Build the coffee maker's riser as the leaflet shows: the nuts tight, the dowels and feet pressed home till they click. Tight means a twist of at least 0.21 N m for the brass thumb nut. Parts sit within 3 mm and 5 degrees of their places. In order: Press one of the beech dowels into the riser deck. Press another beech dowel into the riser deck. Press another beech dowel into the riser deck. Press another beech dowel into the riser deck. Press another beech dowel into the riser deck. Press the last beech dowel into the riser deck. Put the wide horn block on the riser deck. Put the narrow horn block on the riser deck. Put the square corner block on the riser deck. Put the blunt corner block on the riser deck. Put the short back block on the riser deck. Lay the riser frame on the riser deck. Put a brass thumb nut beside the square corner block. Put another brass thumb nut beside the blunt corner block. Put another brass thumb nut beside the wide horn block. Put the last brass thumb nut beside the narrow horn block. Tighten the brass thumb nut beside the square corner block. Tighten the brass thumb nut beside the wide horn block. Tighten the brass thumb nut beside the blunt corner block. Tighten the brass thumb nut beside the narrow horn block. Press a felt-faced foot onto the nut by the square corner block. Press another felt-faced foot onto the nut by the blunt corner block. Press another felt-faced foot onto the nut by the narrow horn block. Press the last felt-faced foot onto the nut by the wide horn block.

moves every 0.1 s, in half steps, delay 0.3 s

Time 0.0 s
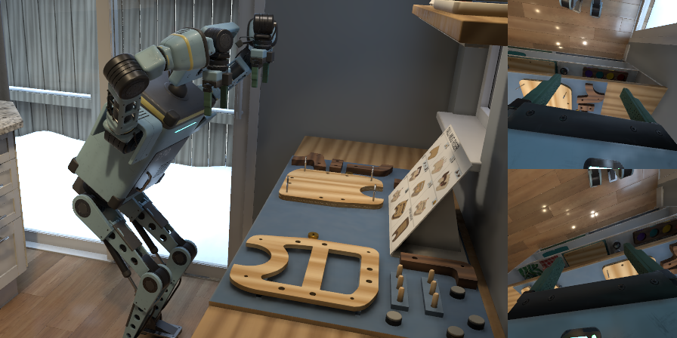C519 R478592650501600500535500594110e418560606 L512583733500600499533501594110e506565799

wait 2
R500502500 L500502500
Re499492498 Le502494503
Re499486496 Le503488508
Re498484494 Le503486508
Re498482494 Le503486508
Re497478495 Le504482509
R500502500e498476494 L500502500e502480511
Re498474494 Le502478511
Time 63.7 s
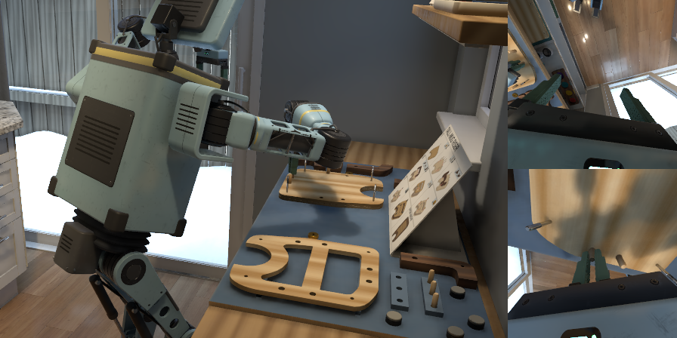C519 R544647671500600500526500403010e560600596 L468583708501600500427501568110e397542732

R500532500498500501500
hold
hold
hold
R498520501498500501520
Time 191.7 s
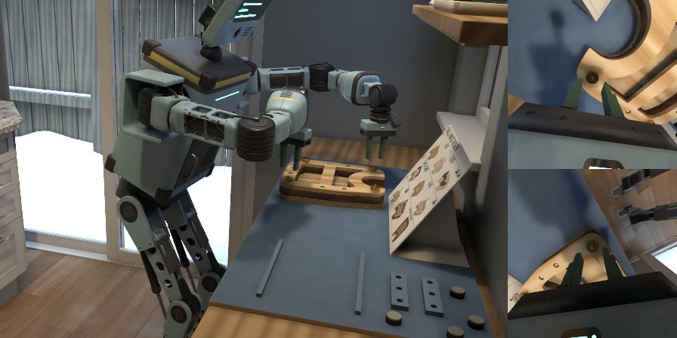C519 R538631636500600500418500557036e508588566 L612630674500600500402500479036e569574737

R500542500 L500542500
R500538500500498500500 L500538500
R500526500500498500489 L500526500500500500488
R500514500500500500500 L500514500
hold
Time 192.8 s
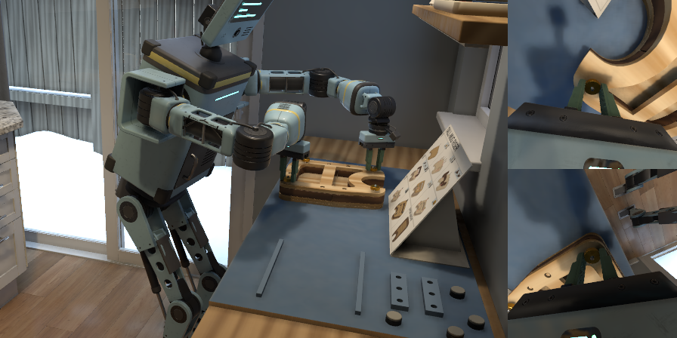C519 R537641636501600501416500554026e506594565 L612640674500600500403500477027e569579737

R500502500501610502500 L501504502500610500500
R500502500501614502500 L501504502500614500500
R500502500501616502500 L501502502500616500500e500502500
R500502500501616502500 L503502501500616500500
R500502500501616502500 L503502501500616500500
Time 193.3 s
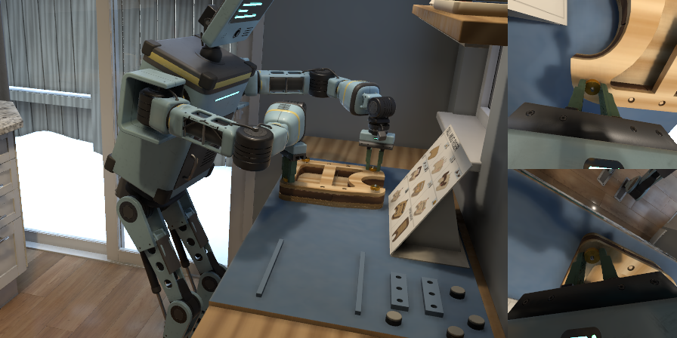C519 R537641636501600500466500594026e506594565 L612641674500600500409500541026e569579737

R501502502501614502500 L503502501500614500500e500502500
R501502502500614500500 L503502501500614500500
R501502502500614500500 L503502501500614500500
R501502502500614500500 L503502501500616500500e500500500
R501502502502614499500 L503502501500614500500
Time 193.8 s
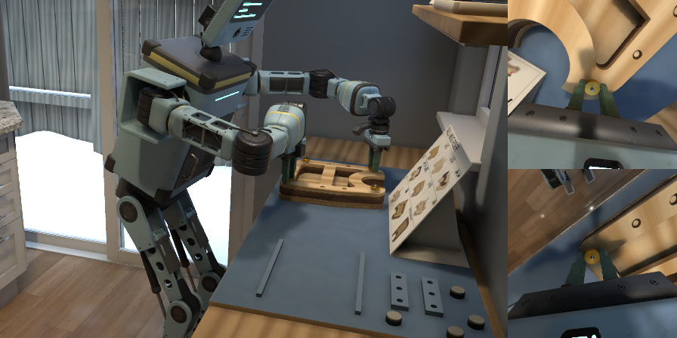C519 R537641635500600500566500575026e506597566 L612641674500600500492500600026e569580737

R503500501502614499500 L503502501500614500500
R503500501502614499496e497524507 L503502501500614500500e500500500
R503500501500614500508 L503502501500616500500
R503500501500614500500 L502502499500616500500
R503500501502614499500 L502502499500614500500e500500500
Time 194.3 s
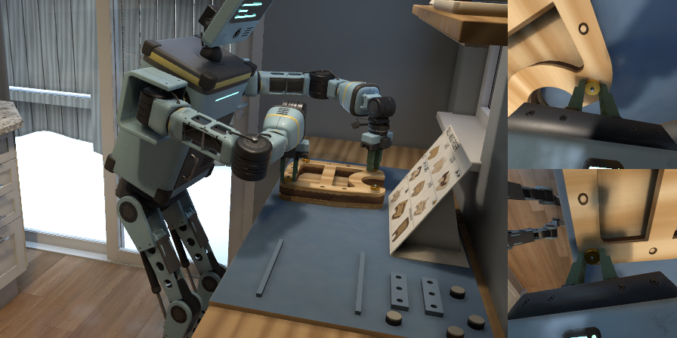C519 R537641636500600500598500479026e506601567 L612641674500600500583500556026e570581737

R503500501502614499500 L502502499500614500500
R503500501502614499500 L502502499500614500500
R503500501500614500500 L502502499498614501500e500500500
R503500501501614502500 L502502499500614500500
R504500502502614499500 L502502499500614500500
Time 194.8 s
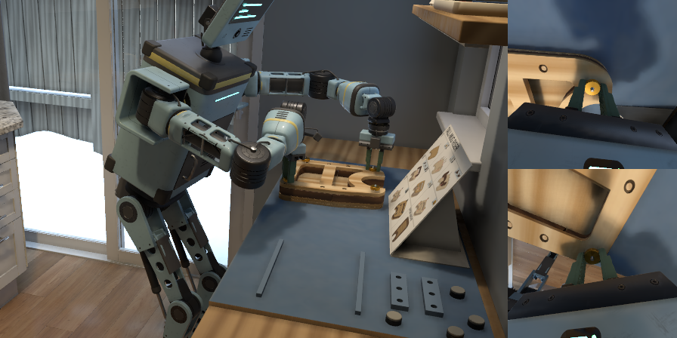C519 R537641635500600500529500404026e505607569 L612641674500600500589500454026e570581737

R504500502502614499500 L500502500500614500500e500500500
R504498502502614499500e494530516 L500502500500614500500
R504498502502614499500 L500502500500614500500
R504498502502614499500e497518509 L500502500500614500500
R504498502502610499510e499504503 L500502500500610500509
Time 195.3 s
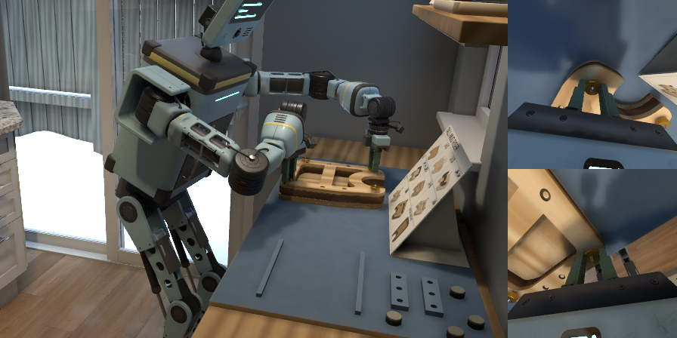C519 R537641635500600500430500429026e504612571 L612641674500600500503500400026e570581737

R502498503502546499509e507460481 L500502500500548500500
R501500502500456500500e515406457 L501502502500456500500
R499502498500402500500e515374454 L501500502500402500500
R498502497500388500500e509404470 L500500500500388500500
R499498498500386500500 L500498500500386500500
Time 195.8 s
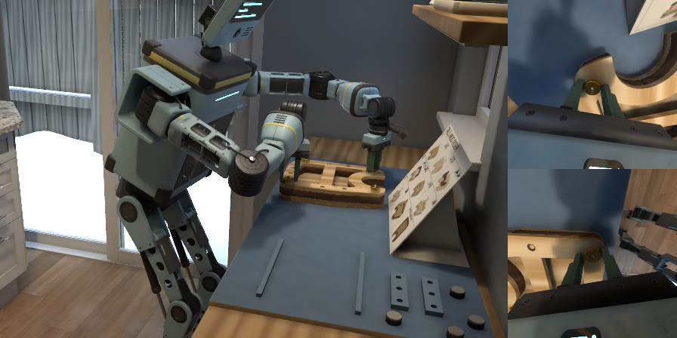C519 R537641636501600500400501491035e504613572 L612641674500600500437500422035e569581737

R500500500501388502500 L500500500500386500500e501498497
R500498500500386500500 L502498499500386500500
R500500500500386500500 L500500500500386500500
R500502500500386500500 L498504501500386500500e502498499
R500500500500386500500 L500500500500386500500
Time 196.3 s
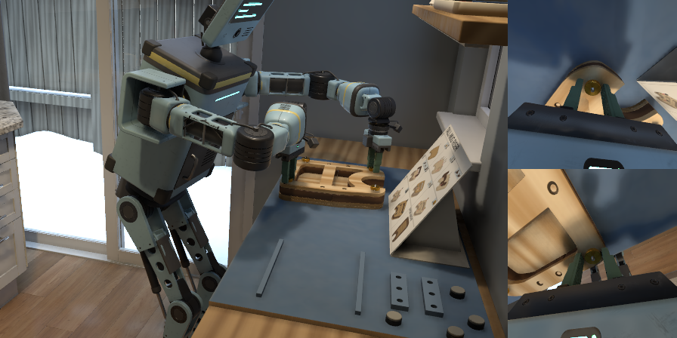C519 R537641636500600500458500409035e506594566 L613641674500600500536500407035e569581737

R499500498500386500500 L500498500500386500500
R500500500500386500500e501484497 L500500500500386500500e500496500
R500500500500386500500 L500500500500386500500
R500500500500386500500 L500500500500386500500
R500500500500388500500 L500500500500388500500e501496497
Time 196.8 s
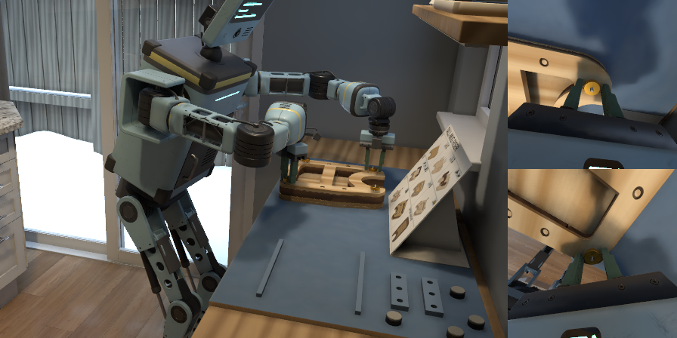C519 R537641636500600500559500419035e507592565 L612641674500600500599500486035e569581737

R500500500502386499500 L500500500500386500500
R500500500502386499500 L500498500500386500500
R500502500500386500500 L500502500500386500500e502498499
R500500500500386500500 L500500500500386500500
R500500500500388500500 L500500500500388500500
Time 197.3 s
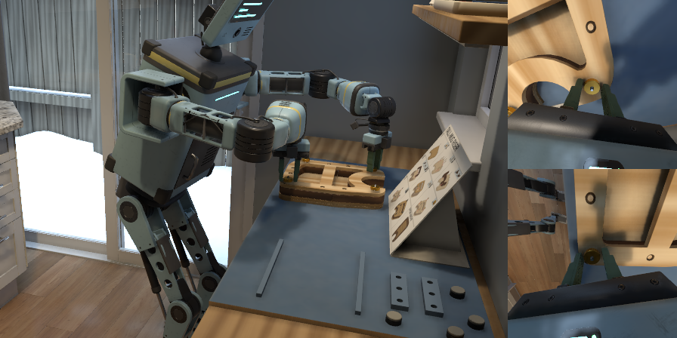C519 R537641636501600501599499512035e507589565 L612641674500600500560500580035e569580737

R500498500499386498500e500486500 L500500500500386500500e499496498
R500500500500386500500 L500500500500386500500
R500500500500388500500 L500498500500388500500
R500502500500388500500 L500504500500386500500e500498500
R500500500500386500500 L500500500500386500500
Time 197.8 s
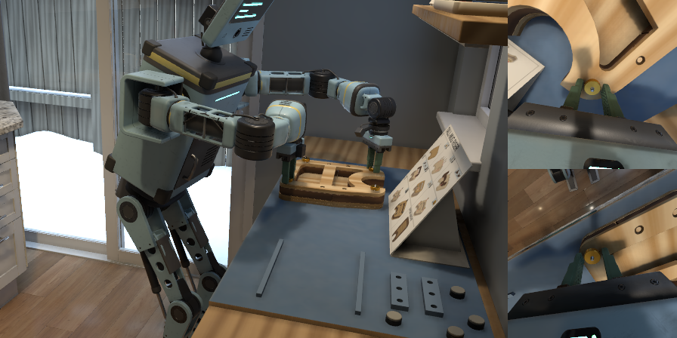C519 R537641636501600500537499593035e507587565 L613641674500600500459500591035e570580737

R500500500500386500500 L500498500500386500500
R500500500500386500500 L500500500500388500500e500494500
R500500500499408498490 L500502500500408500490
R500500500499454498500 L499500498500452500500
R500500500500486500500
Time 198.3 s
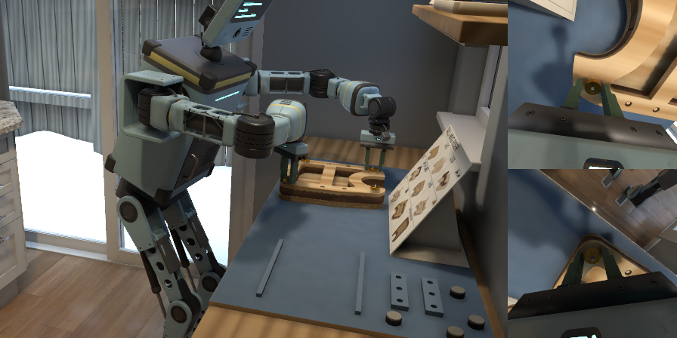C519 R537641636500600501437500578035e507586565 L612641674500600500400500508035e569579737

R500500500500498500497 L501500502500500500497
hold
hold
hold
hold
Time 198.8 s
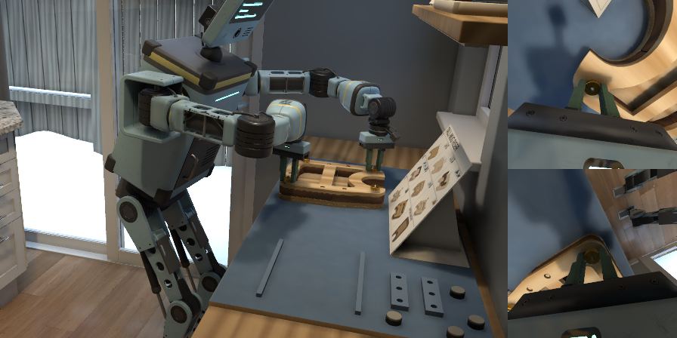C519 R537641636501600500416500554026e507586565 L612641674500600500403500477026e569579737

R500500500500548500500e500494500 L501500502500546500500
R500500500500596500500 L501500502500594500500
R500500500501612502500 L502500499500612500500
R500500500501612502500 L502500499500614500500e498500501
R500500500500614500500 L502500499499614498500
R500500500500614500500 L501498502500616500500
R500500500501612502500 L501498502500614500500e500500500
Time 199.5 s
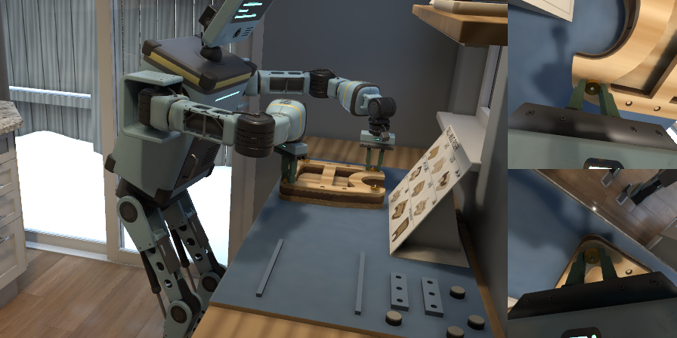C519 R537641636501600500457500590026e507586565 L612641674500600500405499531026e570580737

R500500500501614502500 L500498500500614500500
R500500500500614500500 L502498499500614500500
R500500500500614500500 L502498499500614500500e500498500
R500500500500614500500 L500498500500612500500
R500498500500614500500 L501498502500614500500
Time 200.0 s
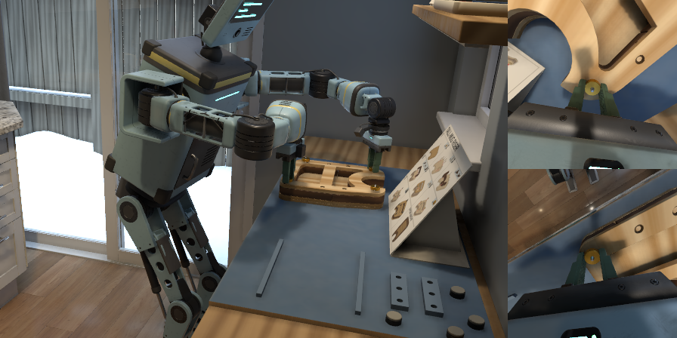C519 R537641636500600501558499582026e507587565 L612641674500600500482500598026e569580737

R500498500500614500500 L501498502500614500500e500500500
R500498500500614500500 L501498502500614500500
R500498500500614500500 L500498500500614500500
R500498500500614500500e500502500 L500498500500614500500e500498500
R500498500500614500500 L501498502498614501500
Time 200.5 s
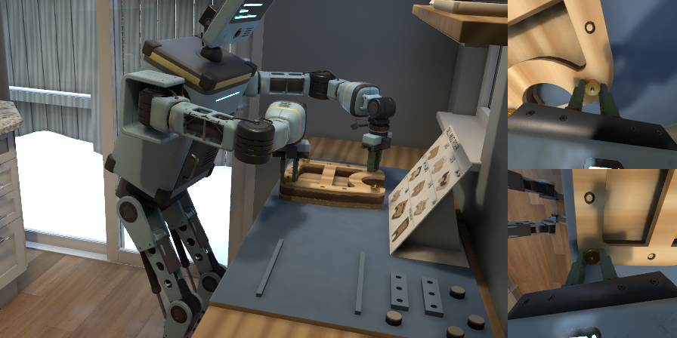C519 R537642636501600500599499489026e507590565 L612641674500600500577500564026e570581737

R500498500500614500500 L501498502500614500500
R500498500500614500500 L501498502500614500500e500498500
R500498500500614500500 L502498499500614500500
R500498500500614500500 L502498499500614500500
R501498502502614499500 L503498501500614500500e500498500
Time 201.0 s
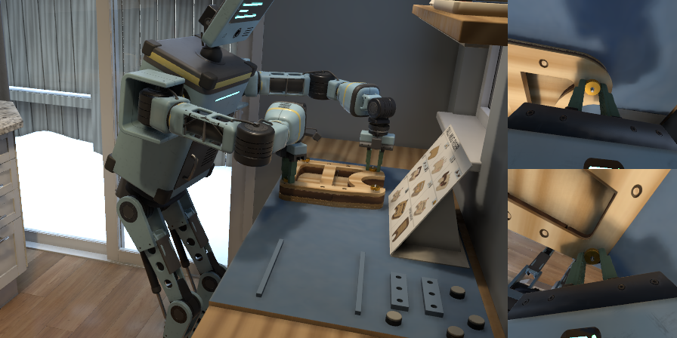C519 R537642636501600500538500408026e507591565 L612641674500600500593500464026e569581737

R501498502502614499500 L501498502500614500500
R500498500501614502500 L500498500500614500500
R500498500501614502500 L500498500500614500500e498498501
R500498500500614500500 L500498500500614500500
R500498500500610500509 L500498500500610500509
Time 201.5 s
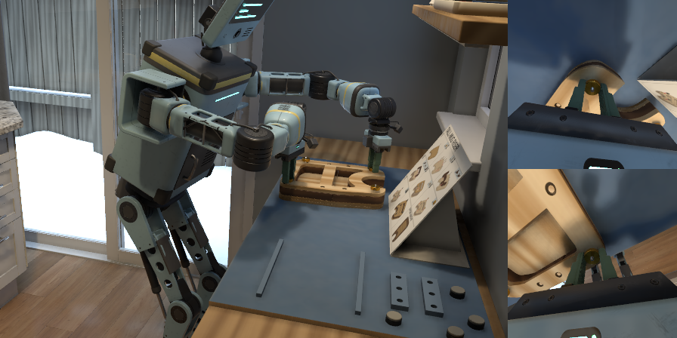C519 R537642636501600500438501422026e506595566 L612641674500600500513500401026e570581737

R500498500500546500500 L500498500500546500500
R500498500500456500500e502488499 L500500500500456500500e500494500
R500500500500402500500 L500502500500402500500
R500500500500388500500 L500500500500388500500
R500502500500386500500 L500500500500386500500e500498500
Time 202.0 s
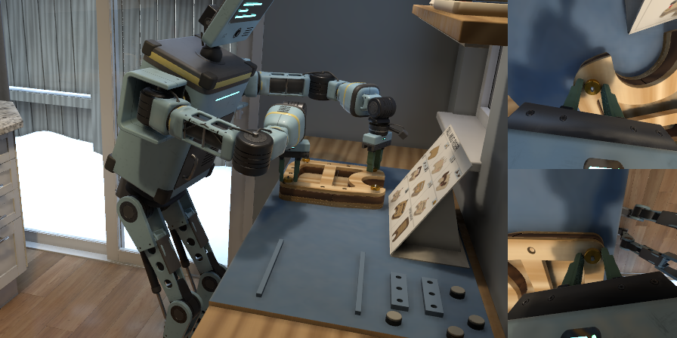C519 R537641636501600500400501497035e506597566 L612641674500600501433501426035e569582737

R500500500500386500500 L500500500500386500500
R500498500500386500500 L500500500500386500500
R500500500500386500500 L500500500500386500500e500496500
R500500500499388498500 L500500500500388500500
R500500500499386498500 L499498498500388500500
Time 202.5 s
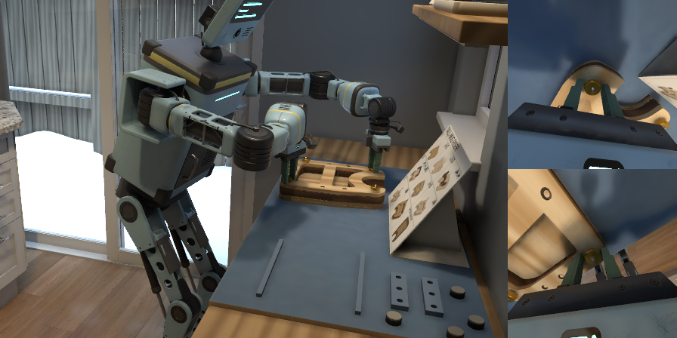C519 R537641636500600500448500414035e506594566 L613641674500600500526500403035e570581737

R500500500500386500500e501486497 L500500500500386500500e500498500
R500500500500386500500 L500500500500386500500
R500500500500386500500 L500500500500386500500
R497500499500386500500 L500500500500386500500e500496500
R500500500500386500500 L500500500500386500500
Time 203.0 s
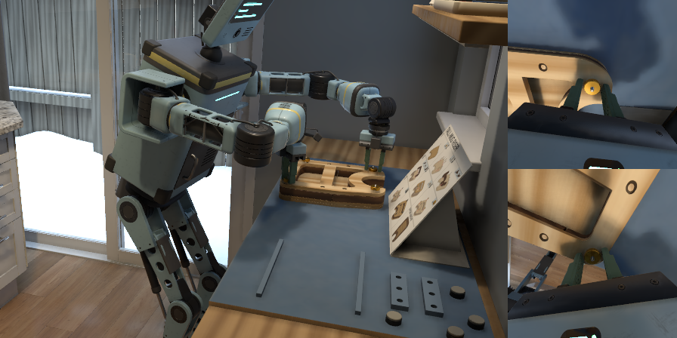C519 R537641636501600500550500413035e507591565 L613641674500600500597500476035e569581737

R500500500500386500500 L500498500500386500500
R500500500500386500500 L500500500501386502500e501496497
R500498500500386500500 L500500500501386502500
R500500500500388500500 L500500500500386500500
R500500500500388500500e500488500 L500500500500386500500e498496501
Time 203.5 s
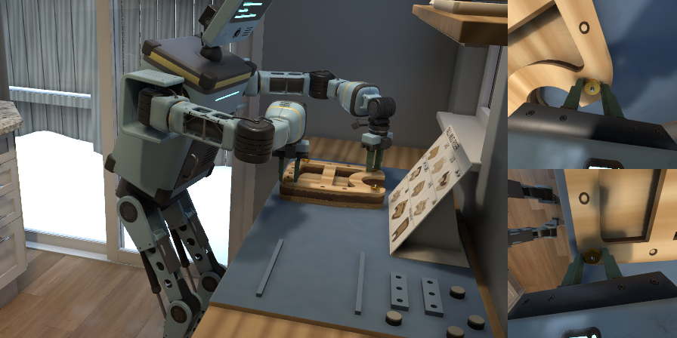C519 R537642636501600500600499502035e507589565 L613641674500600500568500573035e569581737

R500500500500386500500 L500500500500388500500
R500500500500386500500 L500498500502386499500
R500502500500386500500 L498502501500386500500e502496499
R500500500500386500500 L500500500500386500500
R500498500500388500500 L500498500500388500500
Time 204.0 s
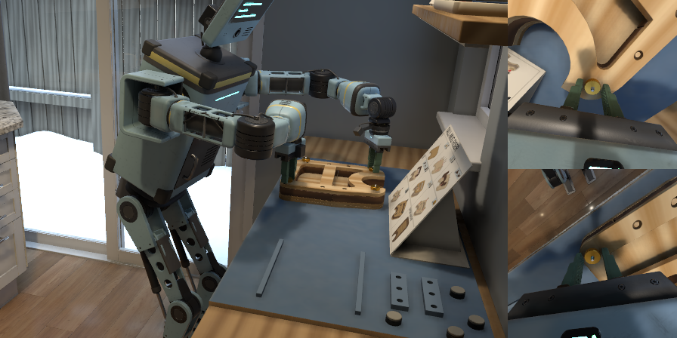C519 R537641636501600500547499588035e507587565 L613641674500600500469500595035e569580737

R500500500500386500490 L500500500500386500490e500496500
R500500500500386500500 L500500500500386500500
R500500500500428500500 L500500500502428499495
R500500500500518500496 L500500500500518500500
R500500500500588500500e500496500 L500500500500588500500
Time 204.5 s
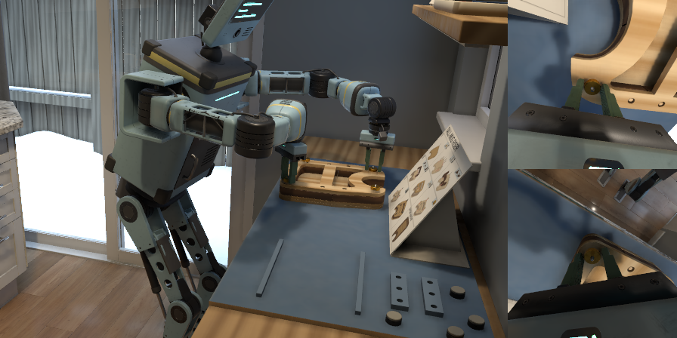C519 R537641636500600501446500584034e507586565 L612641674500600500402500519028e569579737

R500500500500612500500 L500500500500612500500
R500500500500612500500 L500500500500614500500e500498500
R500500500500614500500 L500500500500614500500
R500500500500614500500 L500500500500612500500
R500500500500614500500 L500500500498612501500e500500500
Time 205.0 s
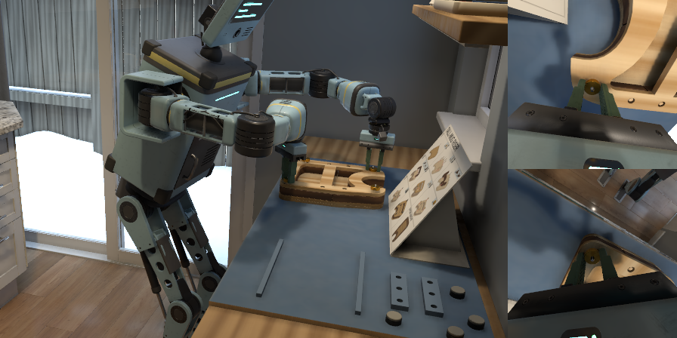C519 R537641636500600501465500594027e507586565 L612641674500600500408500540027e569580737

R500500500500614500500 L500500500498614501500
R500500500501614502500 L500500500500614500500
R500500500501612502500 L500500500500614500500e500502500
R500498500500614500500 L500500500500614500500
R500498500498614501500 L500500500500614500500
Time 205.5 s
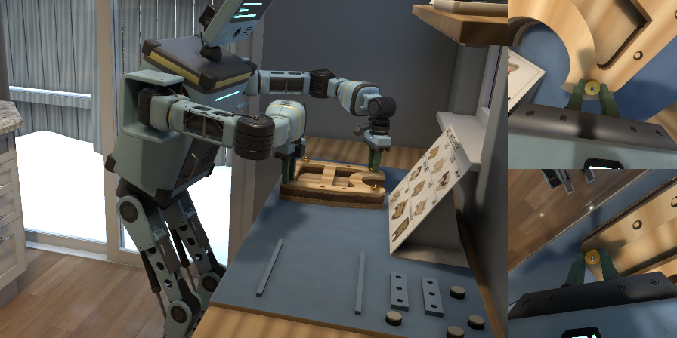C519 R537641636501600500565499576027e507587565 L612641674500600500490500599027e569580737

R500498500500614500500 L500500500500614500500e502500499
R500498500500614500500 L500500500500614500500
R500498500500614500500 L500500500500614500500
R500498500500614500500 L500500500500614500500e500498500
R500498500500614500500 L500500500498614501500
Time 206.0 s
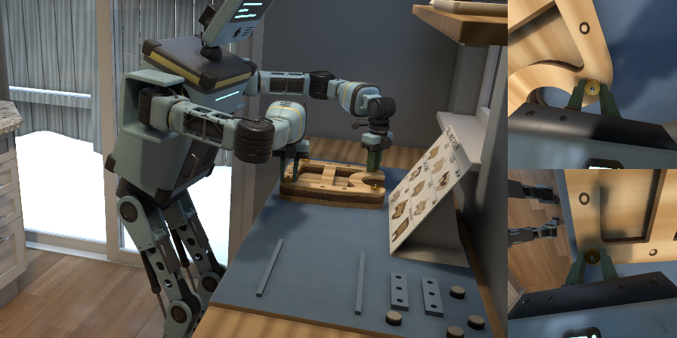C519 R537642636501600500598500481027e507589565 L612641674500600500582500557027e569581737

R500498500500614500500e499502498 L500500500500614500500
R500498500500614500500 L500500500500616500500
R500498500500614500500 L500500500500614500500e501498497
R500498500500614500500 L500500500500614500500
R500498500500614500500 L500500500500614500500
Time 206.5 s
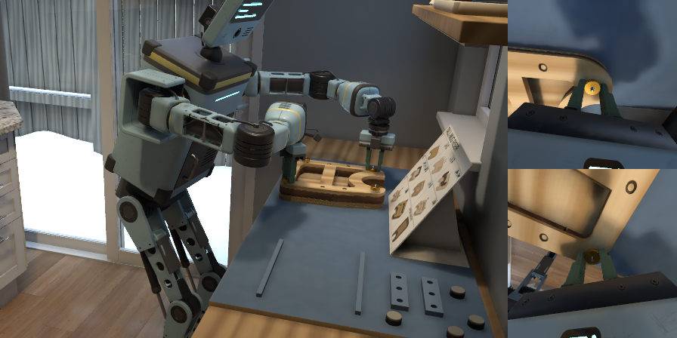C519 R537642636501600500530500405027e507592565 L612641674500600500590500456027e569581737

R500498500502614499500 L500498500500614500500
R500498500502614499500 L500498500500614500500e502498499
R500498500501614502500 L500498500500614500500
R500498500501614502500 L500498500500612500500
R500498500500602500500 L500498500500602500500e501498497
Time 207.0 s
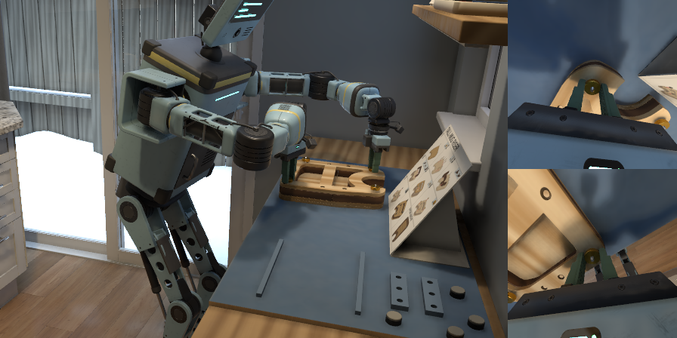C519 R537642636501600500431500427027e506594566 L612641674500600500505500400027e569582737

R501498502500562500500 L500498500500562500500
hold
hold
L500498500500500500500
hold
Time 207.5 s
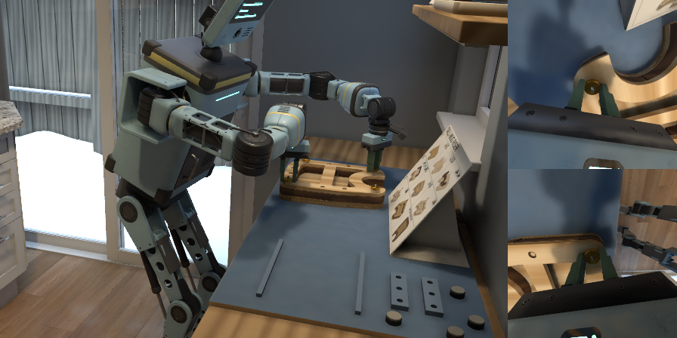C519 R537642636500600500400500509026e506597566 L612641674500600500425500434027e569582737

R500498500500488500510 L500498500500490500510
R500498500500448500508 L500498500500448500507
R500498500500408500500e501482497 L500500500500408500500e502496499
R500500500500390500500 L500504500500390500500
R500500500500386500500 L500500500500386500500
R500502500500384500500 L498500501501386502500e500498500
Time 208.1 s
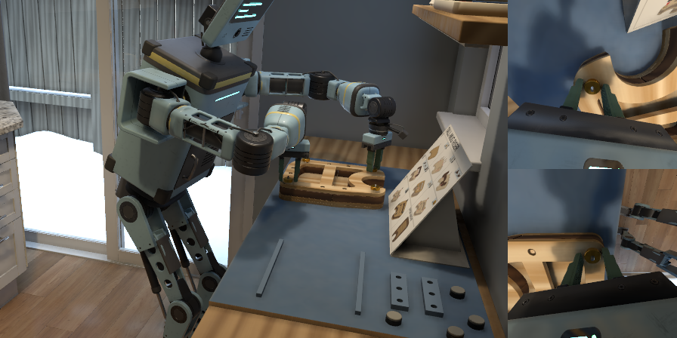C519 R537641636500600500400500494034e506597566 L612641674500600500436500424034e569582737

R500500500500386500500 L500500500500386500500
R500500500500386500500 L500500500500386500500
R500500500502386499500 L500500500500386500500e501496497
R500500500502386499500 L500500500500386500500
R499500498500386500500 L500498500500386500500
